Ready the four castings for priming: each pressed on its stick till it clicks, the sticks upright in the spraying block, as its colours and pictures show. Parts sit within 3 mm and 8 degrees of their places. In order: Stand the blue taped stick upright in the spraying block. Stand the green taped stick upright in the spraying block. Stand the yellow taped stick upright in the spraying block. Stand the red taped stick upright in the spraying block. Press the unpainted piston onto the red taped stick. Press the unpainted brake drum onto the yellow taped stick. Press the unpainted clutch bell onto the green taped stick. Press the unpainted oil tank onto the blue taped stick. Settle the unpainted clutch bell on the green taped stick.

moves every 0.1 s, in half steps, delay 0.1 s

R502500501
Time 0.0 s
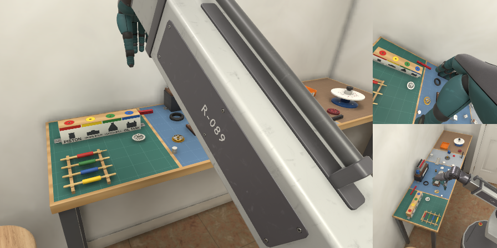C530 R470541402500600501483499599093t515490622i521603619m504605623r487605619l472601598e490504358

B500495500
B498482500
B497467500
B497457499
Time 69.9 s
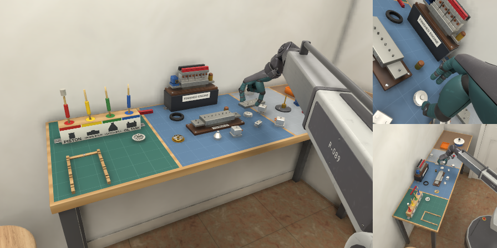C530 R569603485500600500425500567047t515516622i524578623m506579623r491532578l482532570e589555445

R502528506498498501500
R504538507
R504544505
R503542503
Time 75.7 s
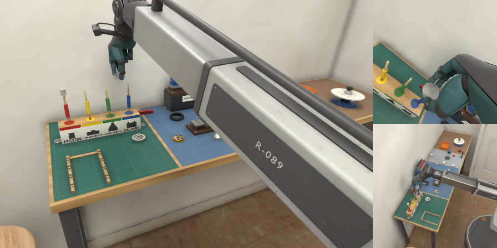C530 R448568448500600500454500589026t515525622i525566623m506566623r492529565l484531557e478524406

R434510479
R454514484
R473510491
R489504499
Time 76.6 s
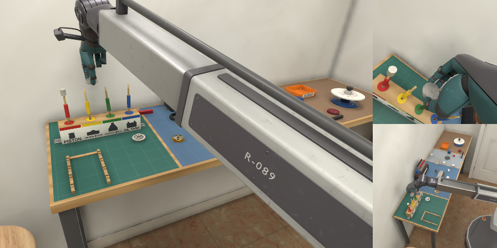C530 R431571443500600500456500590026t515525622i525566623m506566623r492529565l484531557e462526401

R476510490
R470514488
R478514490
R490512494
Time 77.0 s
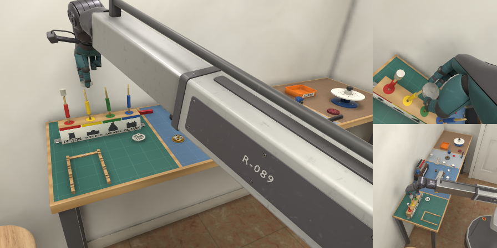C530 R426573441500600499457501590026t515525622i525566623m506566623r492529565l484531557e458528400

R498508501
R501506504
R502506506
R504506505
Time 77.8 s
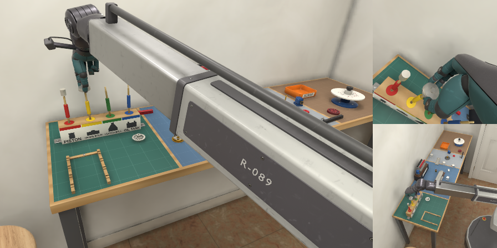C530 R425576441500600499457501590027t515525622i523567623m506566623r492529565l484531557e457531400

hold
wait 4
R504502501t502521494i499487497m500491497
R506504500t502522493
R508502500t502523493
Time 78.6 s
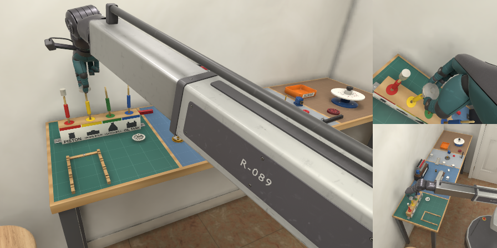C530 R425577441500600499457501590026t515525622i524566623m506566623r492529565l484531557e457531400

R510502499m500491496
R506508500
R502512501
R502510501
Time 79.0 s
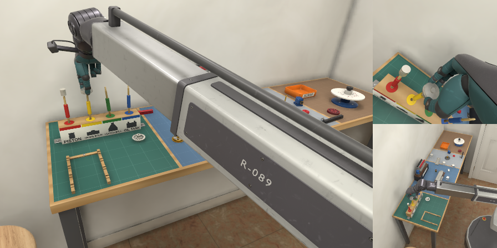C530 R426578441500600499457501590026t514525622i524566623m506566623r492529565l484531557e458533400

R502510501
R502510501498500499500
hold
R501510502
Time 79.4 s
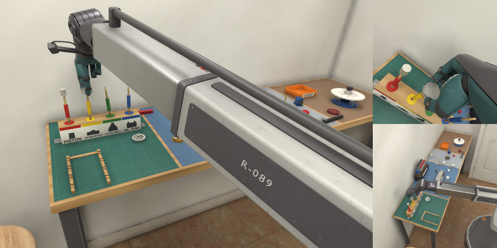C530 R426579440500600499457501590025t514525622i524565623m506565622r492529565l484531557e458533400

hold
R501508502t503521493m500493498
R499500502t503520493m500494498
R497492503500500500500t503519494i498489497
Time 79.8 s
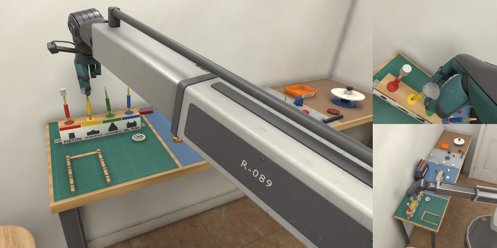C530 R426579440500600498457501590025t514525622i524565623m506565622r492529565l484531557e458533400

R499488504502500506500t503518494m500494498
R502484501503500512500t503517495
R504488501i498489498
R502496501501500504500
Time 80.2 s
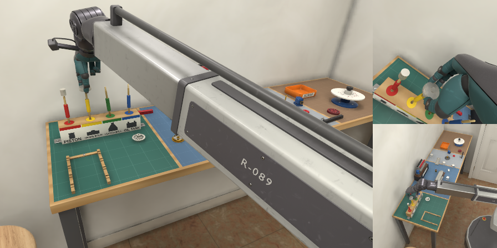C530 R426576441495600500457498590026t515525622i524566623m506566623r492529565l484531557e459532399

hold
Rt502516495m500494498
R502498501
hold
R502502501t501513497i498490498m500496499r500500497l500501500
R505508503t501512497i498491498
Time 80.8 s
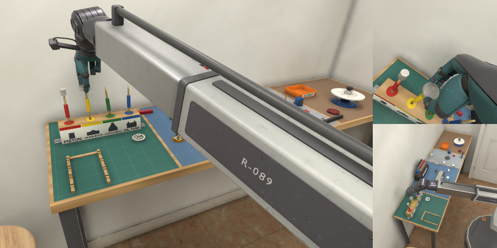C530 R425576441494600500457498590026t515525622i524567623m506566623r492529565l484531557e460532399

R505512503t501510497i499492498m500497499
R502510501t501509498i499493499l500499501
Rr499500499
Rt501508498i499494499r499501500l501499502
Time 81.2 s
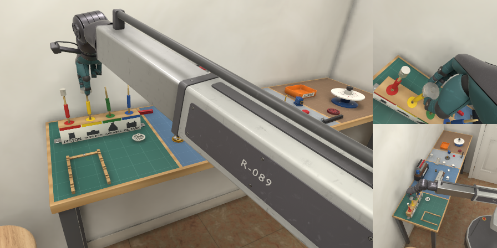C530 R426578441494600500457498590027t515525622i524567623m506566623r492529564l483531556e460534399

Rm500498499l501500503
Rr500501501
Ri499495499l501500503
R502502501t501504500i500498500m500499500l500500501
Rt500499500i500499500m500499500r500500499l500500499
Ri499500500m500501500
Rt500499500i499500500
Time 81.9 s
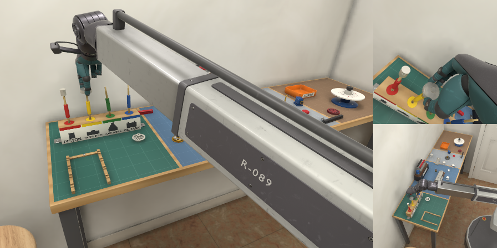C530 R426578441494600500457497590028t515524622i524567624m506567623r492530566l482531558e461534399

Rt500499500i500501500m500502500
Ri500502500
Rt500495500i500506500m500505500l500500501
Rt500493500i500510499m500509500r500500505l500501504
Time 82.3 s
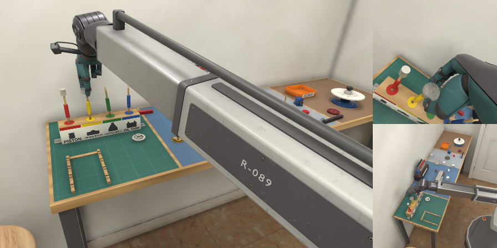C530 R426579441494600500457497590031t515522622i523568624m506568623r492529565l483531557e461534399

Rr499501507l500500508
Rt500498500
Rt500501500r499502505l500501507
Rr500501503l500501506
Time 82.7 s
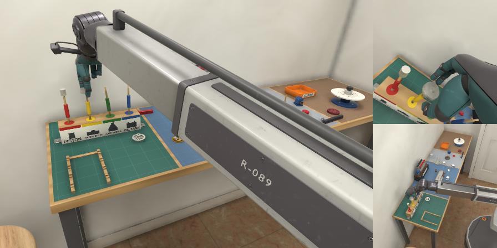C530 R426579441494600500457497590047t515516622i523578623m507577623r492530572l482531564e461534399

R502490501i500499500r500501503l500501505
R502474501r500500502l500501502
R513462501500498500500r500500502l500501502
R534458501500494500500
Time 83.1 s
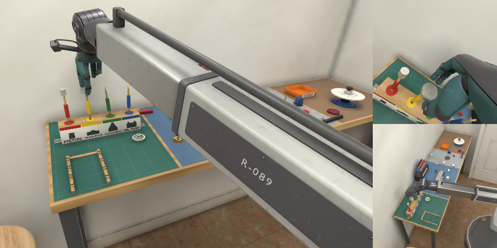C530 R426576441494600500457497590045t515517622i523578623m507577623r491532577l482532569e461532399

R561470501499488498500
R587490500499480498500
R604506500500476500500
R608508500500478500500
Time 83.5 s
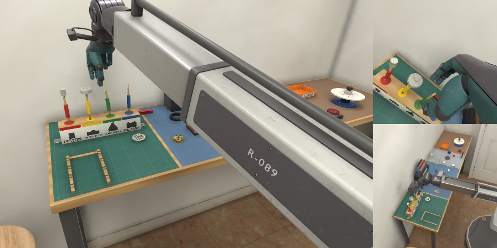C530 R439570441496600500449498586045t515517622i523577623m507577623r491531578l482532570e473527400

R606508501499478498500
R608508500499476498500
R608508500499478498500
R606508501499478498500
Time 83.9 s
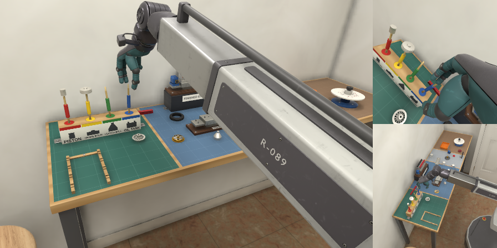C530 R463572440496600500434497575045t515517622i523577623m507577623r491531578l482532570e498529401

R606506501499476498500
R606506501499478498500
R606508501499478498500
R606508501499478498500
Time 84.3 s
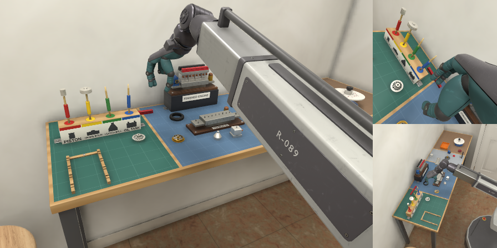C530 R486574440497600500422498562045t515517622i523577623m507577623r491531578l482532570e520531403

R606508501499478498500
R608508500499476498500
R604516500499476498500
R600528501499478498500
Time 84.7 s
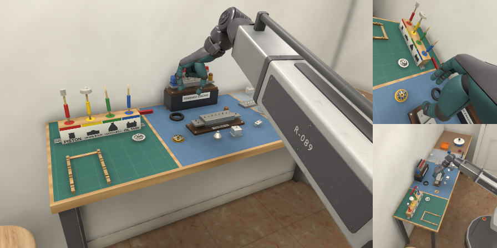C530 R510576440498600500412498547045t515517622i523577623m507577623r491531578l482532570e542532406

R587546500499482498500
R569568501499486498500
R544582500499492496500
R523584500499496498500
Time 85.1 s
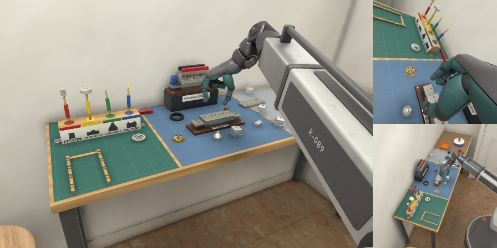C530 R529586440499600500406499534045t515517622i523577623m507577623r491531578l482532570e558541409

R509572502
R504550501
R502526501499500498500
R500512500
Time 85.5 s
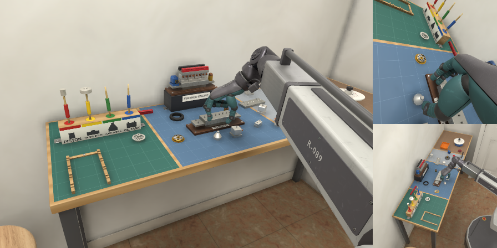C530 R532602440500600500405500532045t515517622i523577623m507577623r491531578l482532570e561555410

hold
hold
R501498502
hold
hold
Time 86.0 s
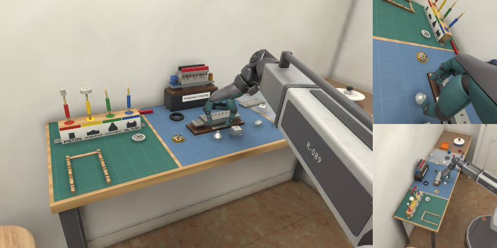C530 R532603440500600500405500532045t515517622i523577623m507577623r491531578l482532570e561555410

R501500502
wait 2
R501514502t500501500i500499500m500498500
R502528506t501504499
R502540506t501513497i500494500m500493498r500499497l501500498
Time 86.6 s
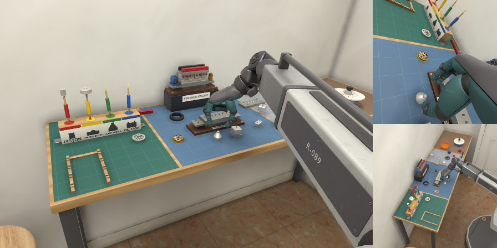C530 R532605440500600500405500532044t515518622i523577623m506576623r491531578l482532570e561556410

R504548505t500502500i500498500m500499500r499500500l501500501
R503544503t500507499i500496500m500496499r500500499l501500500
R501538502t500495502i500502501m500503501r500500501l500500502
R500526500t500496501i500502500
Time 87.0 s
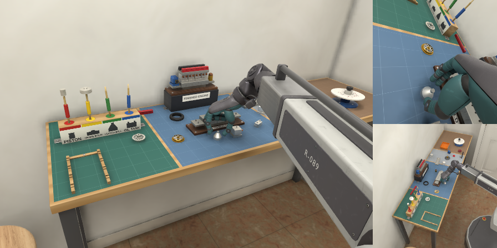C530 R533615441500600500405500532032t515525621i523573623m506572622r491531578l482532570e561564411

R500514500
R501506502m500501500
Rt500498500
hold
Rt500498500
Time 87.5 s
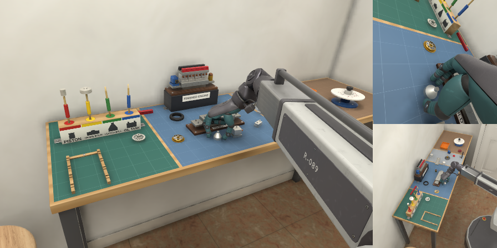C530 R532617441500600500405500532039t515521621i523575623m507574622r491531578l482532571e561567411

Rt500500501m500499500
Rt500504500i500497500m500496500
hold
Ri500497500m500496500
R501504502501498502500t500504500i500497500m500496500
Ri500497500m500496500
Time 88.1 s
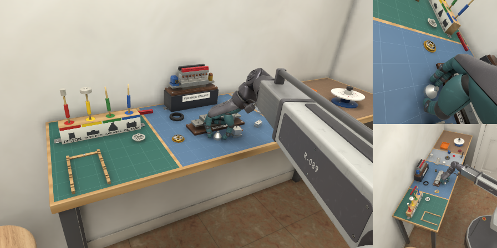C530 R533617441500600500405500532034t515522622i523572623m507570623r491531578l482532571e561567411

Rt499504500i500497500m500496500
Rt499505500i500497500m500496500
Ri500497500m500496500
Rt499505500i500497500m500496500
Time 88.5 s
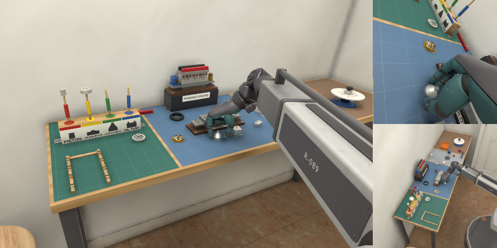C530 R533617441500600500405500532028t516523622i523568623m507565623r491531578l482532571e561567411

Rt499506499i500497500m500496500
Ri500497500m499500500
Rt500502499i500497500m500501500
Ri500497500
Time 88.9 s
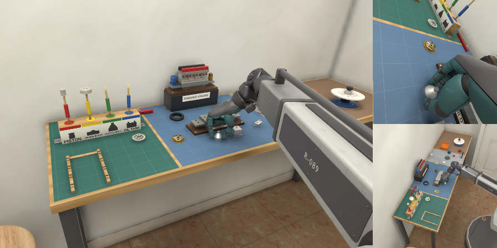C530 R533617441500600500405500532024t515525622i523565623m506563623r491531578l482532571e561567411

Rt500501500i500496500
Ri500496499
Rt500506499i500499500m500498500r500500499l501500500
Rt500511497i500498499m500496498r500499496l501500497
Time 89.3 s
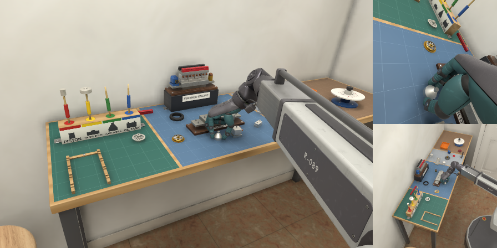C530 R533617441500600500405500532024t515524622i524562623m506563623r491531578l482532571e561567411

R500500500t501516496i499495499m499494498l502499496
R500486500r500499496
R501466502t501513497i499493499m500494498r500499496l502500496
R501440502i499492498m500493497r500499496l502500496
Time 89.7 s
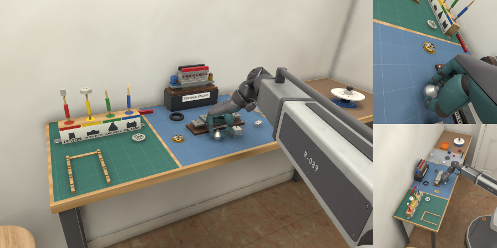C530 R532615441500600500405500531021t515527621i524564623m506563623r492530575l483531567e561566411

R501418502m500492497r500499496l501499496
R501406502500502500500r500499496l501499496
R496398501
R480400504500506500500m500494498r500499496l500500497
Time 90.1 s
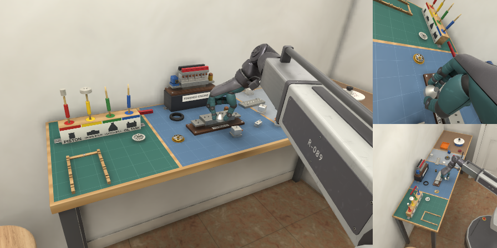C530 R532596441500600500405500532021t515526622i524562623m506562622r492529570l484530561e561552411

R460408507500512500500t501514496i499494499r500499496
R434426508498518501500
R415448509498524501500r500500496l500501498
R406468512500528500500
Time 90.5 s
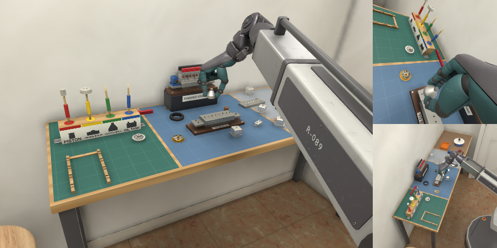C530 R521578442500600500410500543021t515526622i524562623m506562623r492528567l483530558e553535410

R399480512500530500500
R397486511500530500500
R398488512502530501500t502514496r500501498
R398488512502530501500
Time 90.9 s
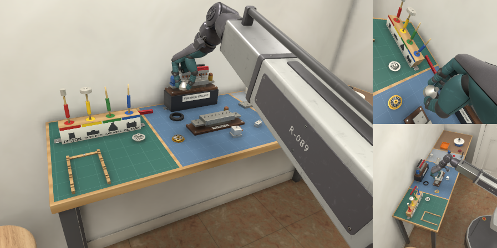C530 R498573444500600499422501562021t515526622i524562623m506562623r492528565l483531557e532530408

R398486512500530500500
R398486512500530500500
R396488513502530501500
R397488511502530501500
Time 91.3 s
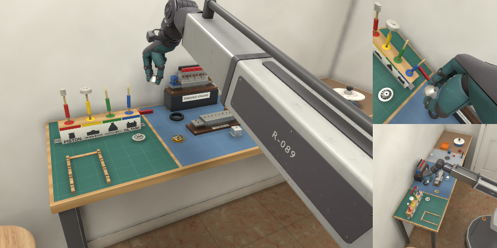C530 R475570447500600499438501579021t516526622i524562623m506562623r492529564l483531556e509527406

R399490510500528500500
R407496510500522500500
R418504511501518502500
R438510509501510502500
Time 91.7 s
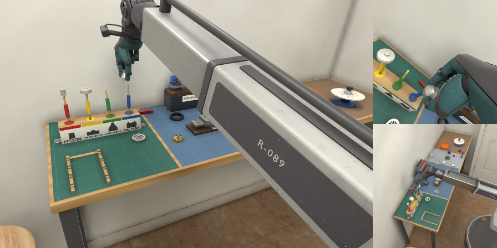C530 R453569449500600499454501589021t516526622i524562623m506562623r492529564l483531556e485525406

R460512505
R482508501
R496502501
hold
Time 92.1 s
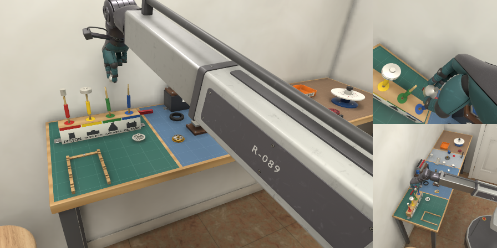C530 R445571450500600500457500590021t516526622i524562623m506562623r492529564l483531556e475527407

hold
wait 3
R504500501
hold
hold
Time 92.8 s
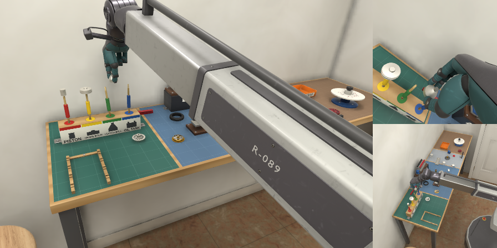C530 R446571450500600500457500590021t516526622i524562623m506562623r492529564l483531556e475527407

hold
R480506495
R462512492
R467514493
R479514493501500502500
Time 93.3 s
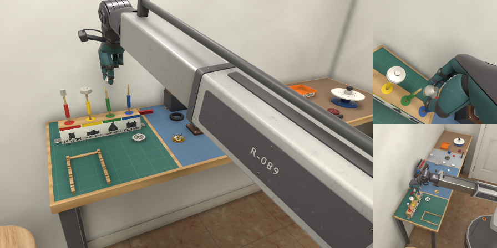C530 R441573449500600500457500590021t516526622i524562623m506562623r492529564l483531556e472528406

R491510498
R501506504
R504506505
R504506505
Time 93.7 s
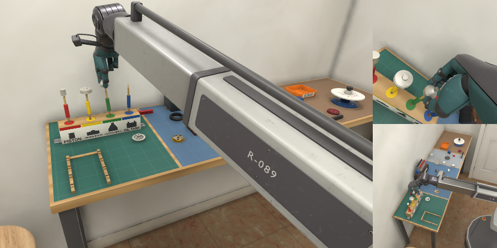C530 R438575448499600500457500590021t516526622i524562623m506562623r492529564l483531556e469530406

R503506503
R502504501
hold
R501500502
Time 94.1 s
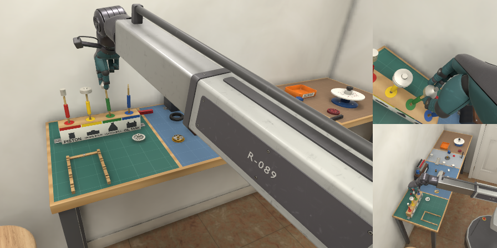C530 R439577449499600500457500590021t516526622i524562623m506562623r492529564l483531556e470532406

hold
hold
R504502501t502517495i498492498l501500501
R506504500t502521493i498490498m499491497
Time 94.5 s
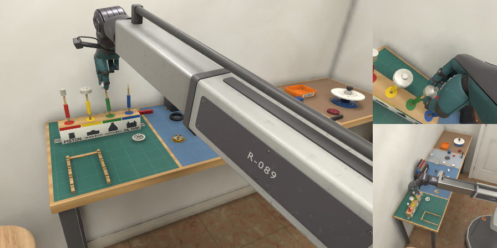C530 R438577449499600500457500590021t516526622i524562623m506562623r492529564l483531556e470532406

R510504497m499491496
R512502497t502523492i498487497m499489496
R508506498i498488497
R504510499
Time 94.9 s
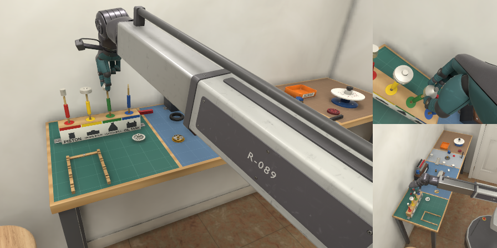C530 R440578448499600500457500590020t516526622i523562623m506561622r492529564l483531556e471533406

R502508499
R501510502
hold
hold
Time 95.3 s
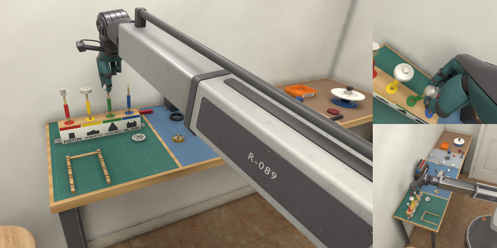C530 R440578448499600500457499590019t516527622i523561623m505561622r492529564l483531556e471534405

R501500502
R499494502t502520494i499491498m501492497
R501488502502500506500t501519494i499492498m501493497
R504484501503502512500t501518494
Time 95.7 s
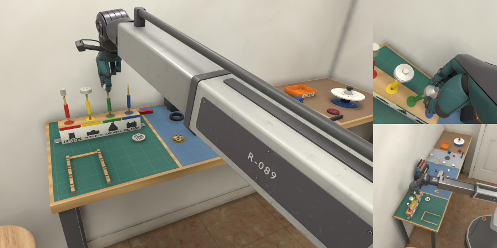C530 R440578448498600500457499590020t516526622i523561623m506561623r492529564l483531556e472533405

R504488501
R500496500503500503500t502517495i499493498m499493497
hold
hold
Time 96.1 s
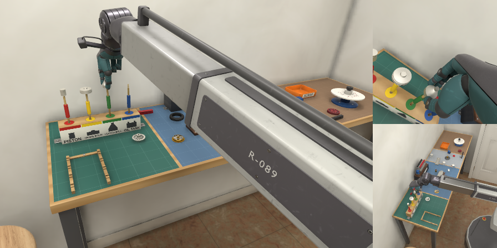C530 R440576448494600502458496590020t515526622i524561623m507562623r492529564l483531556e473532404

R502498501t502516495
hold
R502502501t502514496i498494498m500494498
R503508503t502512497i499495499m500495498
R503512503t502511497
R502510501t501510498i499495499m500496499
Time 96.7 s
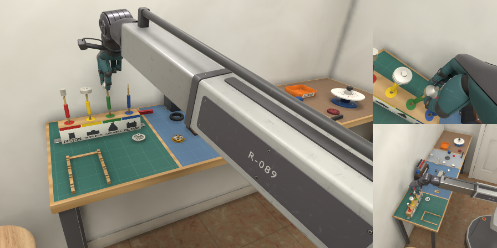C530 R440577448494600502457495590020t515526622i523562623m506562623r492529564l483531556e473533404

Ri499496499
Rt501509498l501500502
Rr499500500l501500503
hold
Ri499496499r499500500l500500503
Rt500504499i500498500m500498499l500500501
Rt500499500i500499500m500499500r500500499l500500499
Ri500501500m500501500
hold
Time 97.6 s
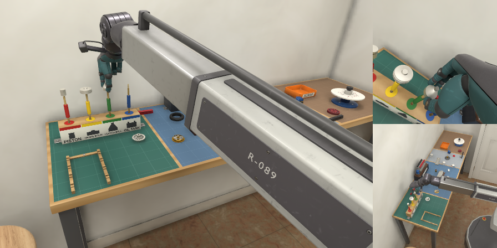C530 R440578448494600502457495590023t515525622i524562623m506562624r492529566l482531558e473534404

Rt500499500m500502500
Ri500501500
Rt500495500i500505500m500505500r500500501l501500501
Rt500493500i500511500m500510500r500501504l500500506
Rt500495500r500501506l500500508
Rt500499499m500506499l500500505
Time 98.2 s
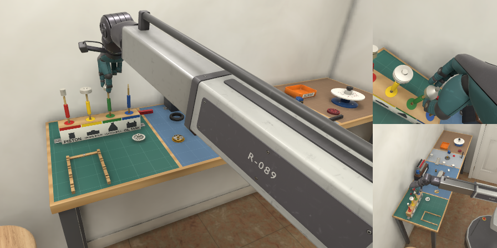C530 R440578448494600502457495590033t515520622i524568624m506569624r492529567l483531559e473535404

Rt500502500r500501503l501500505
Rt500503500r499501503l500500505
R502492501r499501503l500500504
R501476502r499501503
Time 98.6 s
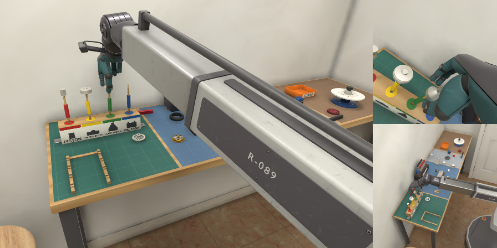C530 R440578448494600502457495590040t515520622i524574623m506575623r492531573l482530566e473535404

R505458503r500501502l500501502
R513442502498498501500r500500502
R539450506498496499500m500499500l501501502
R576476510499494498500
